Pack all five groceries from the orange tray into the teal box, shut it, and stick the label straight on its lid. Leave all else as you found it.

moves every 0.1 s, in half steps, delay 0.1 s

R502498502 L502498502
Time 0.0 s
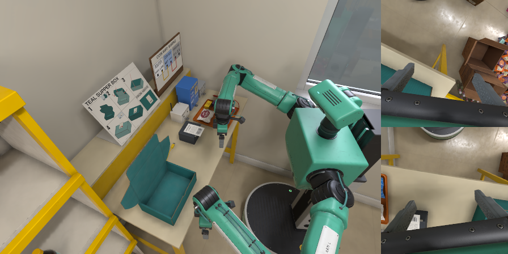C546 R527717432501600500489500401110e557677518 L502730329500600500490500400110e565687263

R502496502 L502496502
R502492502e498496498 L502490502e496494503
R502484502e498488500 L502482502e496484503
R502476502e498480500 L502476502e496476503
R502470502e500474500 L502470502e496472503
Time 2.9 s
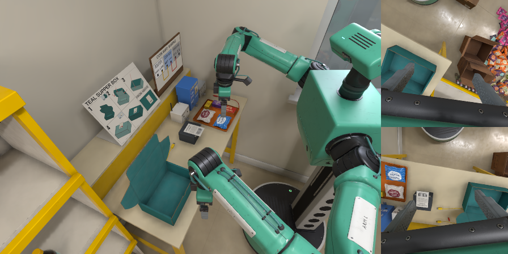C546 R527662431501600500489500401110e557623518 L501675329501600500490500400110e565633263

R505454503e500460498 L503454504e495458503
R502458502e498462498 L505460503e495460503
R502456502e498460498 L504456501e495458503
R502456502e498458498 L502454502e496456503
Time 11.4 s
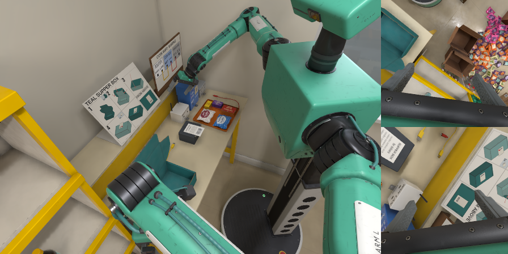C546 R472692500447585494422448466110e574613550 L470638293501600500507500400110e544595238

R611552545481566455500e537500501 Le496504501
R605540534484560458500
R595530526487554464500
R587524519491546467500
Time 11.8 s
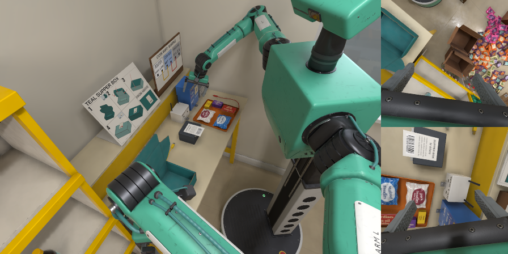C546 R495702509475597501404476514110e583612551 L470638293501600500507500400110e544596238

R576516513493540473500
R565510509496532478500
R552508506496526482500
R539504502497518486500
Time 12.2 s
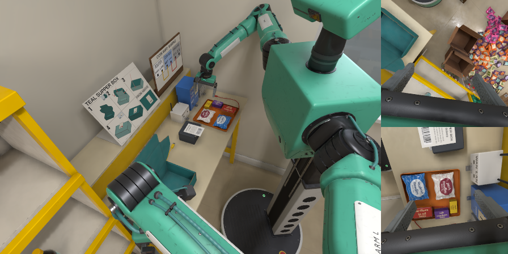C546 R511706512494600501409494541110e589611550 L470639293501600500507500400110e544596238

R525502503498512490500
R513500502
R506498499500502498500
hold
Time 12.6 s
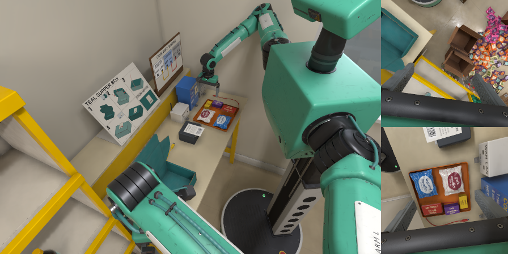C546 R515706513500600500412500548110e590610550 L470639293501600500507500400110e544596238

R502498500
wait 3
R504498497
R504496497
hold
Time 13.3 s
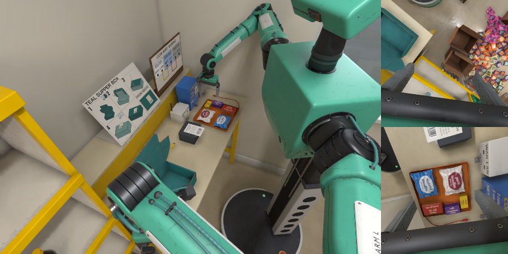C546 R515706512500600500412500548110e590610550 L470638293501600500507500400110e544596238

R502498500
hold
R504500501500498500467 L502500500500502500460
R511508504502490500500 L493508507500510500460
R518516511502480500500e508504500 L485518517502518502460
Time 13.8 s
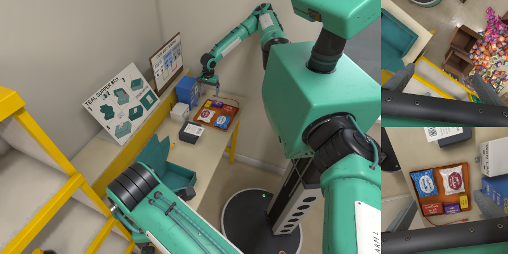C546 R515706513500600500412500547095e591610550 L470639293501600500506500400098e544596238

R528526517500470500500 L477528527502528502460
R533532520500464502500 L472534532502534502471
R537534521500462500500 L468538535502536502500e462504522
R537534521500462500500 L470538534502538502500
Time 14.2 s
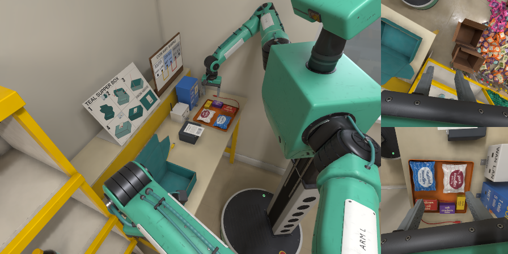C546 R521712516500600500403500526077e594610550 L464645299500600501485501401040e539597241

R537534523502460500500 L468538535503538504500
R537534523502460500500 L470538534503538504500
R537532521500462500500e510498498 L470536533502536502500
R537534521500462500500 L468538533502536502500
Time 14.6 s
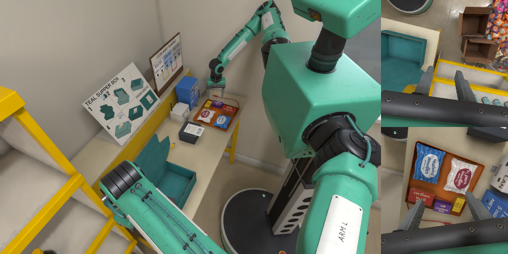C546 R528720521500600500400501497077e596607549 L457654307500600503458503409040e531599245

R535534522502462502500 L468538535503538504500
R535534522502460500500 L468536535503538504500
R537534521500460500500 L470538534503538504500e463510532
R536532519500462500500 L468538533503536504500e465512531
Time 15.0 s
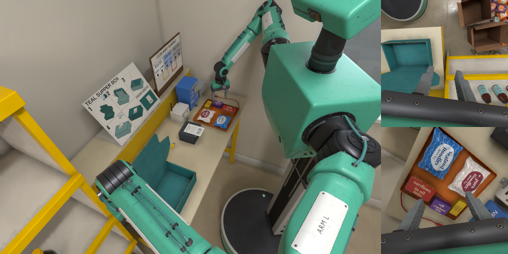C546 R535728526500600500405500469077e597606549 L450662314500600505435503424040e523603251

R536532519502462500500 L470536533502536502500
R537534521502460500500 L470536534502538502500
R537534521500460500500 L468538535503538504500
R537534521500462500500e492504502 L468538533503538504500
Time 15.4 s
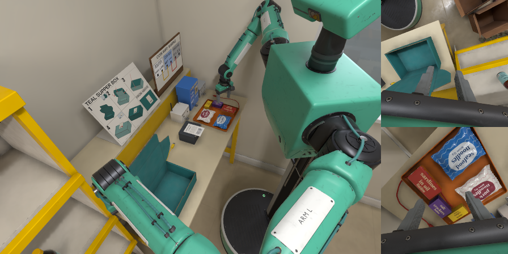C546 R543735531500600500418500443077e596605549 L442670322500600507417504445040e515607258

R534534520502462500500 L470538533502536502500
R535532522502462502500 L470536533502536502500
R537532521500462500500 L470538533503538504500
R534532520500462500500 L470538533503538504500
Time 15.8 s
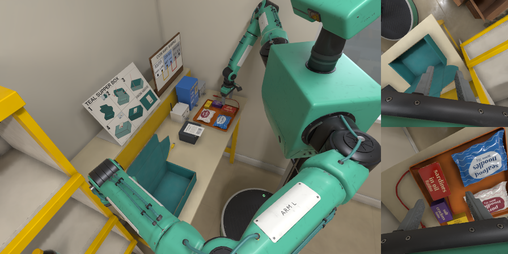C546 R550743536500600500437500422077e593606550 L435678329502600508405504469040e509612266

R529526515502468500500e470504504 L470538533503536504500e470522545
R522518510502478500500 L470536533503536504500e471518549
R513510506500488500500 L470538533503538504500
L470538533502538502500
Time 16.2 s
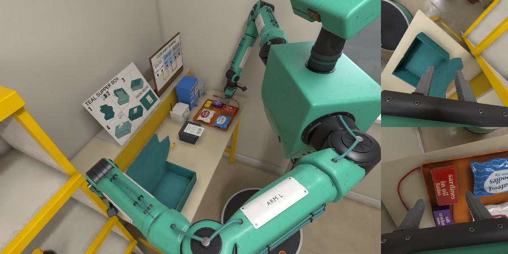C546 R555748539500600501454500411077e589606550 L428687336502600509400503497040e503616276

L470536533502536502500
L470538533503536504500
L470538533503536504500
L471536530503536504500
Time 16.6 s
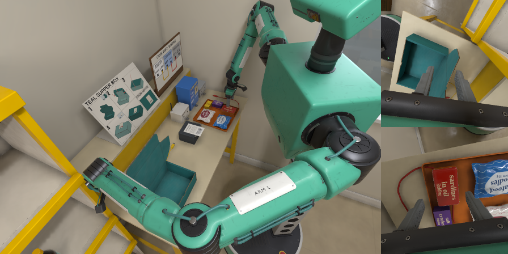C546 R555748539500600500455500411077e588606550 L421695344504599510403502524040e497623287

L476528525503530504500
L483522518502522502500
L494510509500512502500
hold
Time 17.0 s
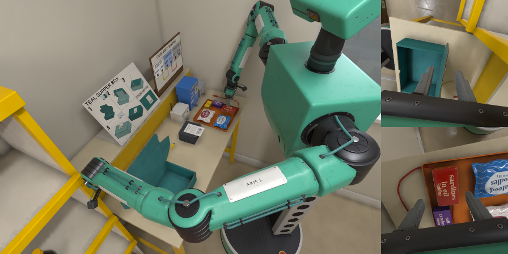C546 R555748539500600500455500411077e588606550 L416701349506599511410501543040e494628298

hold
hold
L502498498
hold
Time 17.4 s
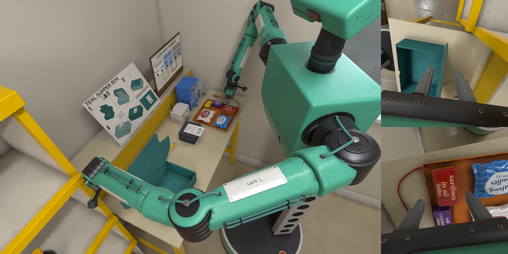C546 R555748539500600500455500411077e588606550 L416701349505599511410500543040e494628299

R500510498
R499528496500502500500
R497546496
R497556496500502500500
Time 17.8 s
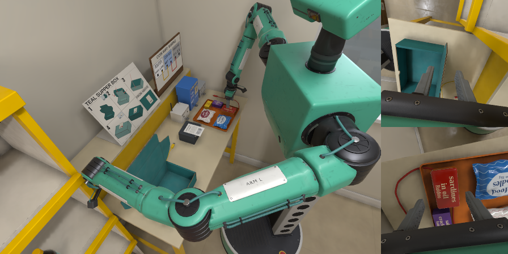C546 R555752539500600500454500411077e586609550 L416701349505599511410500543040e494628299

R497554496
R501546496
R504530497
hold
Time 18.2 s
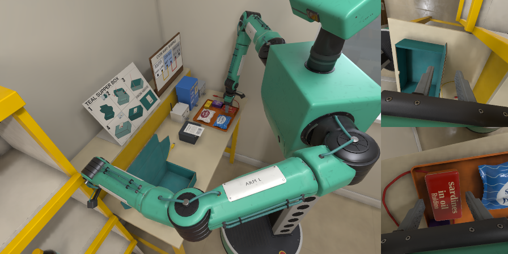C546 R554763539500600500454500411077e574617550 L416701349505599511410500543040e494628299

hold
hold
hold
hold
hold
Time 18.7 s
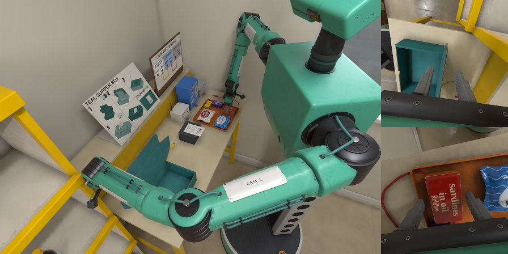C546 R554764539500600500454500411077e573618550 L416701349505599511410500543040e494628299

R501500496
hold
hold
hold
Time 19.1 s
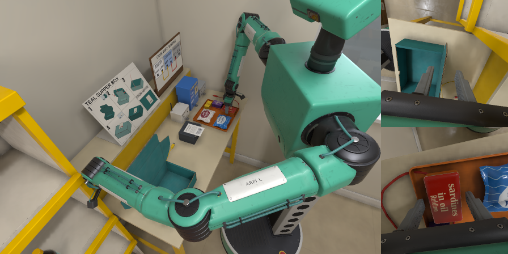C546 R554764539500600500454500411077e573618550 L416701349505599511410500543040e494628299

R504498497500500500472
hold
hold
hold
R502484498
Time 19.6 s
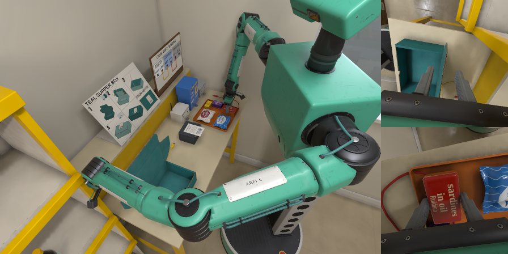C546 R554764539500600500454500411058e573618550 L416701349505599511410500543040e494628299

R502456498
R502424498
R504398497e581428498
R494394481e574432493
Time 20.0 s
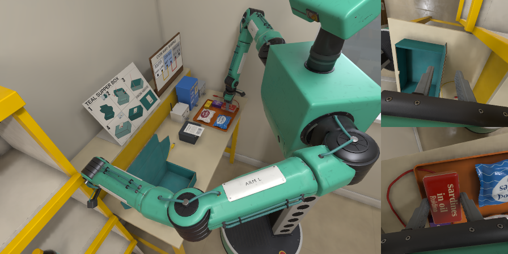C546 R554756539500600500454500411058e581612551 L416701349505599511410500543040e494628299

R479408455
R459436429
R446466413
R440486404
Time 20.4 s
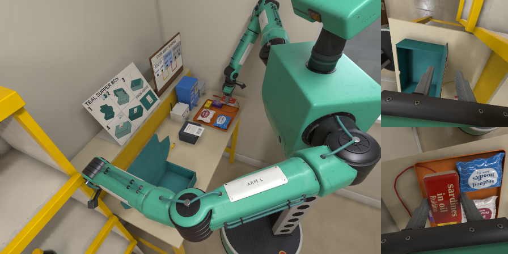C546 R550737531500600500454500411058e593602549 L416701349505599511410500543040e494628299

R439492400
R441490400
R443490399
R443490399
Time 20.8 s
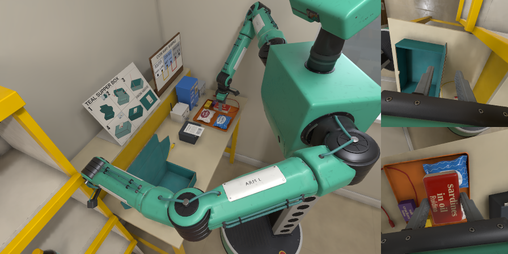C546 R537735511500600500454500411058e583609550 L416701349505599511410500543040e494628299

R441490400
R442490401
R442490401
R444492401e399548473
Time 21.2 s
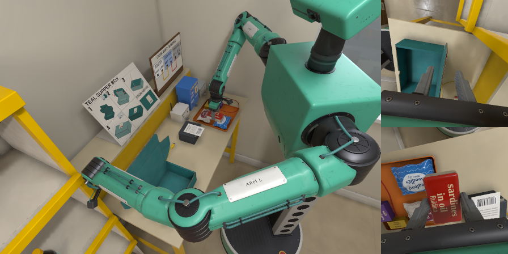C546 R524734490500600501454501411058e566620549 L416701349505599511410500543040e494628299

R443492399498498502500
R441492400
R444494401
R444494401
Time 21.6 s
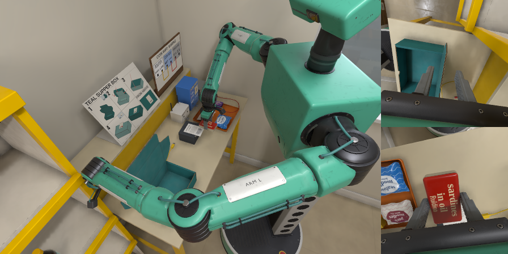C546 R511733470499600500455500411058e545630542 L416701349505599511410500543040e494628299

R442494401
R441496400e402532428
R442496401
R444496401500498500500
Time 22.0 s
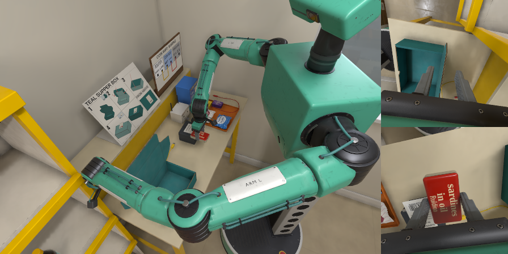C546 R498732449499600500455500411058e525639530 L416701349505599511410500543040e494628299

R444496401
R444496401
R442494401498500500500e431516410
R442496401
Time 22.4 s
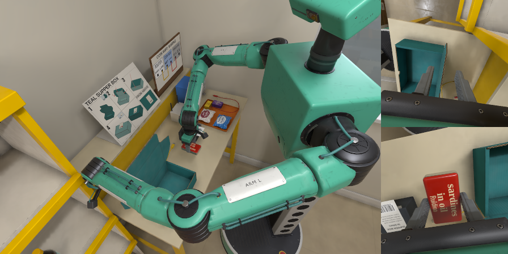C546 R486732429500600501456500410058e509645513 L416701349505599511410500543040e494628299

R442496401
R444496401
R442496403
R442496403e459508396
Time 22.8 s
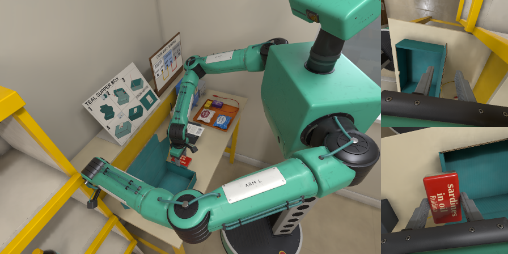C546 R473732408500600500456500410058e498648493 L416701349505599511410500543040e494628299

R444496403e464504393
R444496403500498500500e470504390
R442496403e478506388
R443506409e485510385
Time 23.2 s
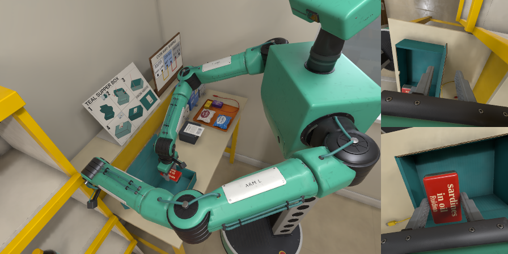C546 R460732387500600501456501410058e490649471 L416701349505599511410500543040e494628299

R449526416
R464558440
R484588473
R498606498
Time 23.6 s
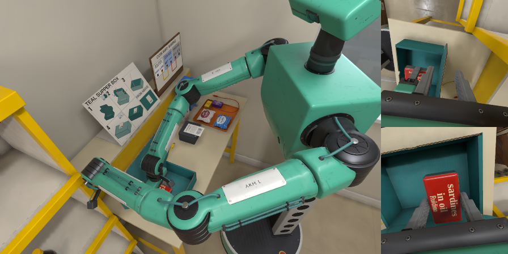C546 R449738370501600501457501410058e489653449 L416701348505599511410500543040e494628299

R502606508e529550451
R504592507
R503568505
R505542505
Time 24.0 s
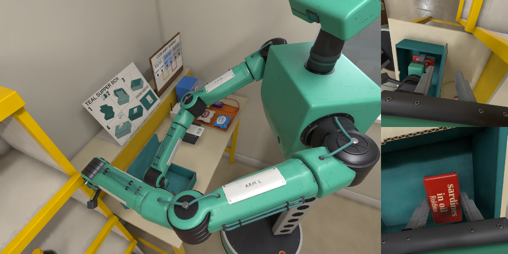C546 R449759369500600500457500410058e495663439 L416701349505599511410500543040e494628299

hold
R503500504
hold
hold
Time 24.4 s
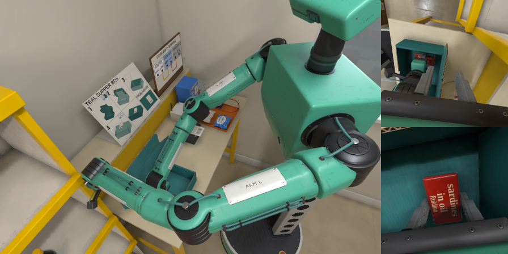C546 R449765369500600500457500410057e497666437 L416701348505599511410500543040e494628299

R503502504500500500511
hold
hold
R502496502
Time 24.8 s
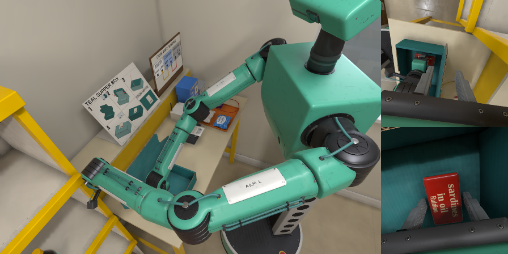C546 R449765369500600500457500410068e498666436 L416701349505599511410500543040e494628299

R502480502
R502452500
R502422500
R502398502e469450537
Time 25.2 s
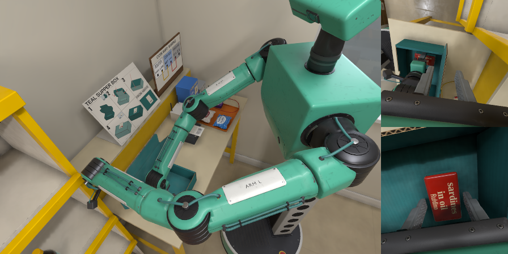C546 R449761369500600500457500410068e496665439 L416701349505599511410500543040e494628299

R509392513500502500500e467444549
R517396533500508500500
R531422561500516498500
R543458585500522498500
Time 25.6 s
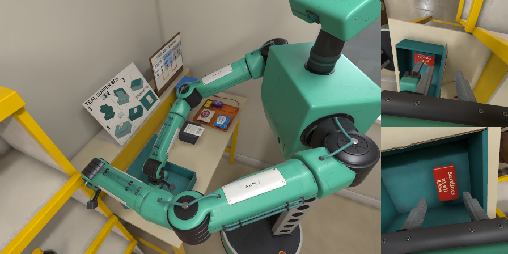C546 R450740372499600500455500411068e490654451 L416701348505599511410500543040e494628299

R551488602500526498500e513494607
R554502608500528498500e521496608
R554504608500528500500
R554504606502528500500
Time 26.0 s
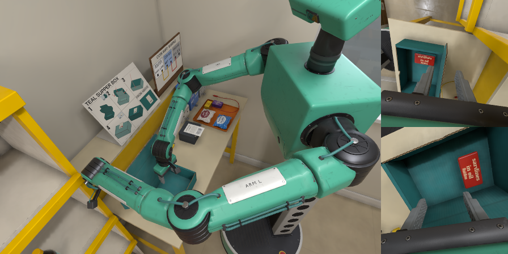C546 R459735391499600500440500420068e492651474 L416701349505599511410500543040e494628299

R553502604500528498500
R553502604500528498500e545494595
R554504606500526498500e549488592
R551502604500526500500e554486589
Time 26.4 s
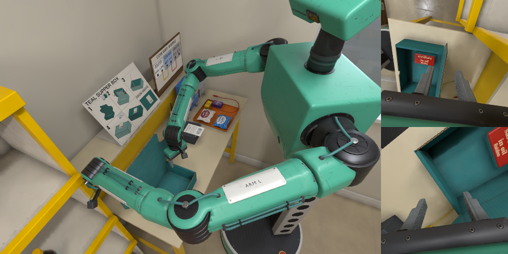C546 R470736413499600500425500434068e501651497 L416701349505599511410500543040e494628299

R551502604502528500500e560488586
R551502604502528500500e563484583
R549504604500526500500e567478579
R548504607500526500500
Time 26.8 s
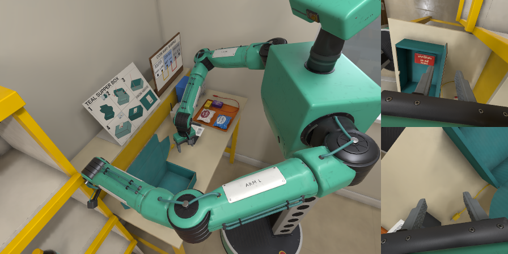C546 R481736435499600500413500451068e514648516 L416701349505599511410500543040e494628299

R546506607500528498500
R542508608500528500500
R538508607500526500500
R536508607500526500500e569462550
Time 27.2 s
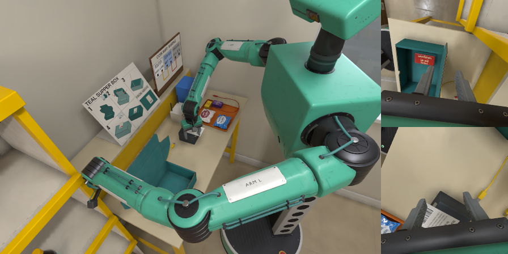C546 R490738458499600500405499469068e531642532 L416701349505599511410500543040e494628299

R534508609502528500500
R532510610502528500500
R534510609500526500500
R532510610500526500500
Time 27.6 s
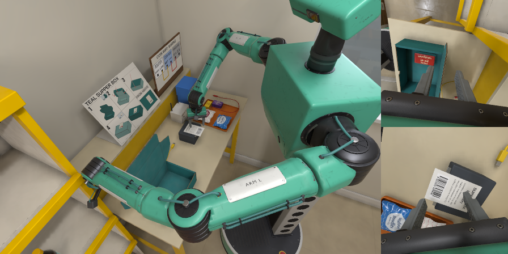C546 R497740481500600501401500489068e546634542 L416701349505599511410500543040e494628299

R532510610500528500500
R532510608500528500500
R532510608500526500500
R534510609500526500500
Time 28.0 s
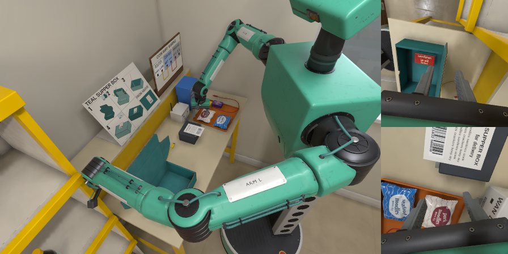C546 R503743505500600500400500509068e559626547 L416701349505599511410500543040e494628299

R534508609500526500500
R534508609502528500500
R532510608502528502500
R532510608500526502500
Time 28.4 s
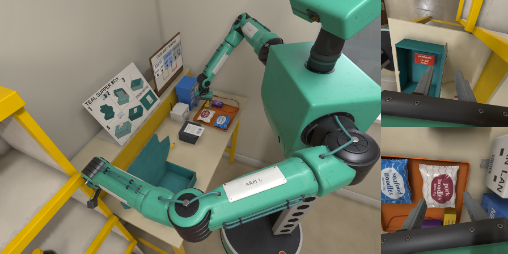C546 R510745528500600500404500528068e568620549 L416701349505599511410500543040e494628299

R529508596500524500500
R524506579500520500500
R516502550500512500500
hold
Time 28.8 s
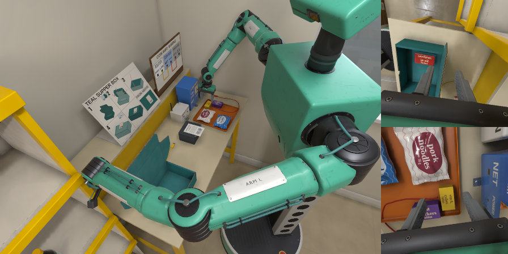C546 R515748549500600500410500544068e571617550 L416701349505599511410500543040e494628299

R502498502
hold
hold
R500518498500502500486
